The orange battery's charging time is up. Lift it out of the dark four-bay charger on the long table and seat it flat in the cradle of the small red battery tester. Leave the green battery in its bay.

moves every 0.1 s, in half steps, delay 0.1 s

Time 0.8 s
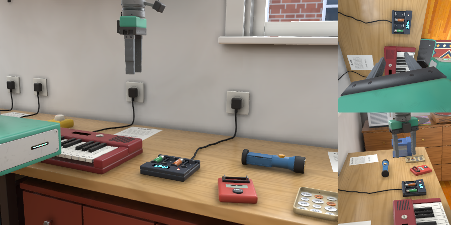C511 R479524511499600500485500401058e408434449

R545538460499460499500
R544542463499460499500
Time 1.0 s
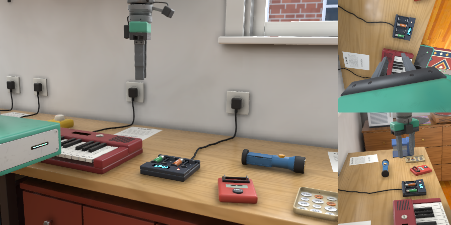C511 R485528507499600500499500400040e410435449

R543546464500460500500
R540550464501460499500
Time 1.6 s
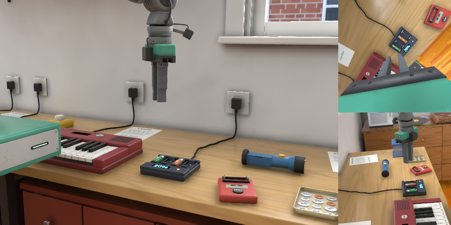C511 R498543498500600500543500410023e420439451

R527562474500460500500
R526564475501460499500
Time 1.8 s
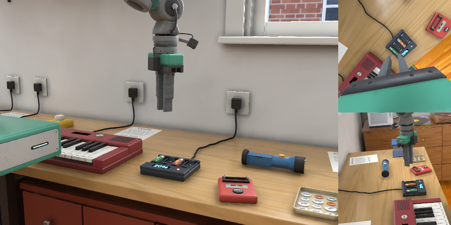C511 R501549496499600500555501417023e424442452

R524566476500460497500
R522566479500460497500
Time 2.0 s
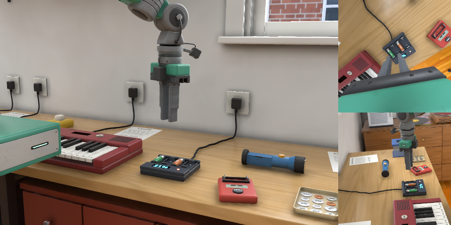C511 R504556493499600500567501425023e427444452

R517562483500460497500
R513556485501464499500
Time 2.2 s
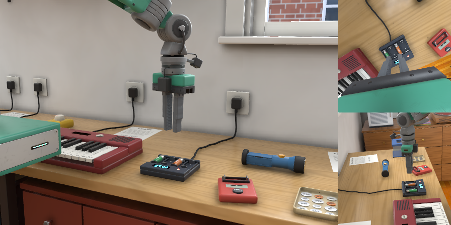C511 R506562492499600500577500436023e431447453

R509548489500472500500
R506540492500478500500
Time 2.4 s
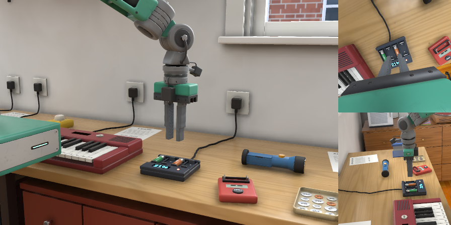C511 R508568491499600500584501446023e434449454

R504528496500484497500
R501520496500488497500
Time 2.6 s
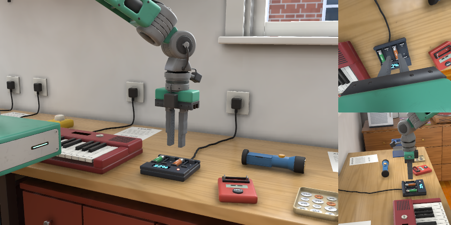C511 R509572490499600500588501452023e436452454

R501510496
R499506496500498500500
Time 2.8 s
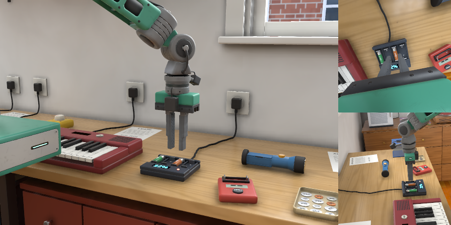C511 R509573490500600500590500456023e436452455

hold
hold
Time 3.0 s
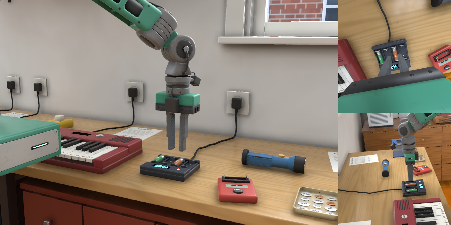C511 R509573490500600500590500456023e437453455

R499500499
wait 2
R497502497
R497502494
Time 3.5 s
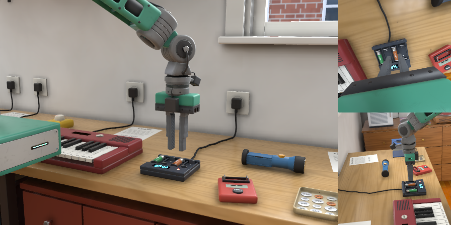C511 R509573490500600500590500456023e437453455

hold
hold
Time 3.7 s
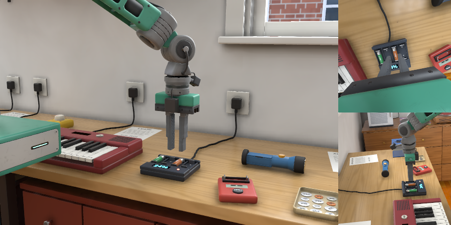C511 R509573490500600500590500456023e437453455

R499500499
hold
R499502499
R500512497
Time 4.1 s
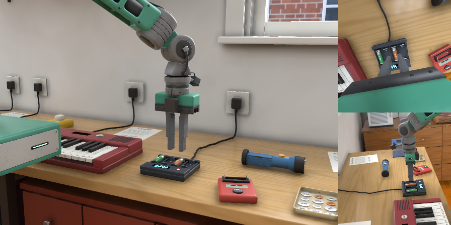C511 R509573490500600500590500456023e437453455

R504524496
R504534496
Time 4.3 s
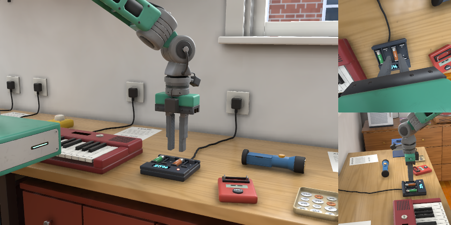C511 R509574490500600500590500456023e437453455

R503534497
R500530497
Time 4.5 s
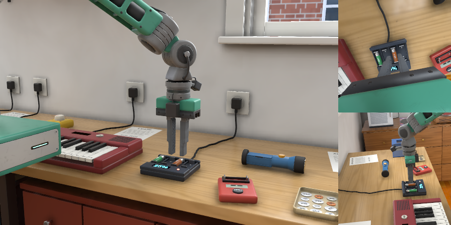C511 R510578490500600500590500456023e439455455

R499524499
R499516499
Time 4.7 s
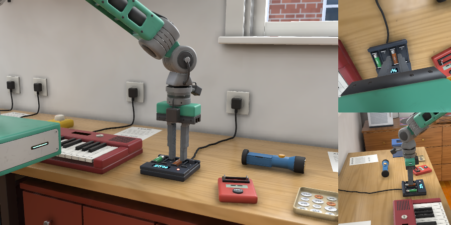C511 R510581490500600500590500456023e440456456

R499510499
hold
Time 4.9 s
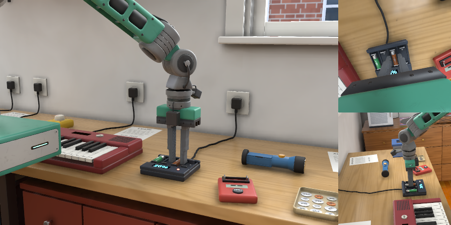C511 R510582490500600500590500456023e440457456

R499504496
hold
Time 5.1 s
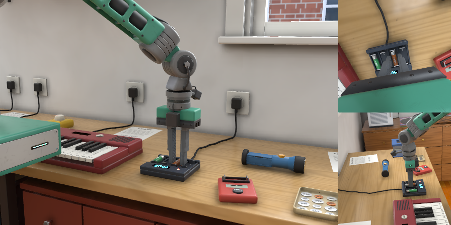C511 R510583490500600500590500456023e441457456

hold
hold
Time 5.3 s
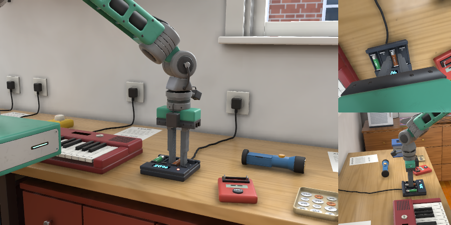C511 R510583489500600500590500456023e441458456

R499500499500500500478
hold
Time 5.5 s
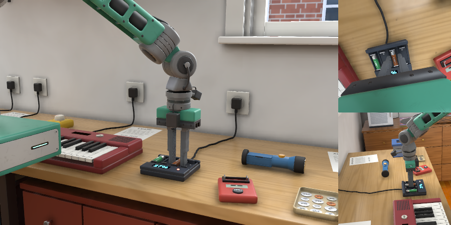C511 R510583490500600500590500456023e441458456

hold
hold
hold
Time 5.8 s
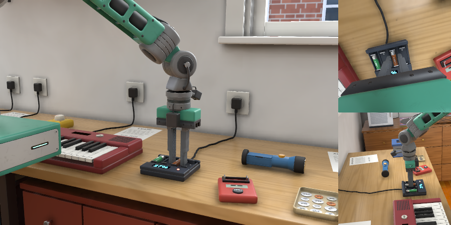C511 R510583490500600500590500456022e441458456

hold
hold
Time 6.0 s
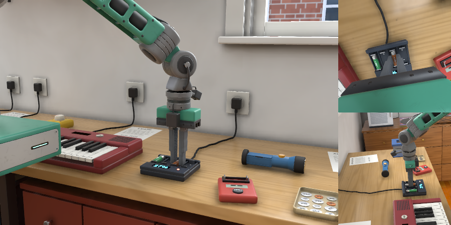C511 R510583490500600500590500456013e441458456

R499496499
R499488499
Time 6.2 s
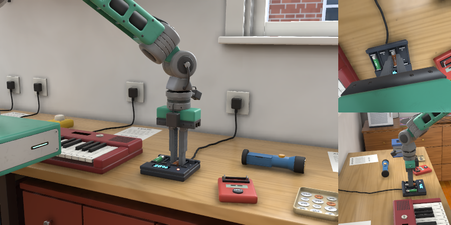C511 R510583490500600500590500456013e441458456

R497478497
R497472497
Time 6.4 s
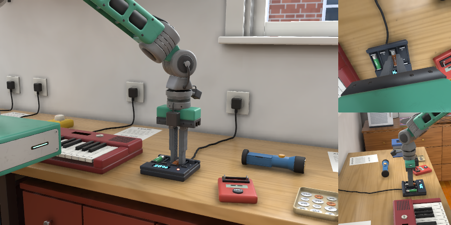C511 R510582490500600500590500456013e440457456

R500468497
R500466497
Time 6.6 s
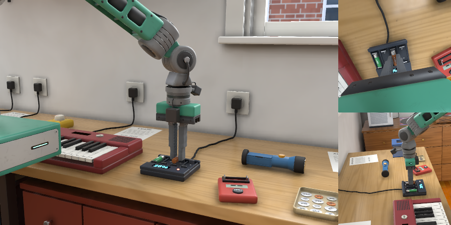C511 R510579490500600500590500456013e439455456

R499472499
R499480499
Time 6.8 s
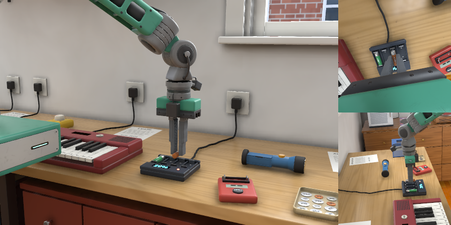C511 R510576489500600500590500456013e438454455

hold
hold
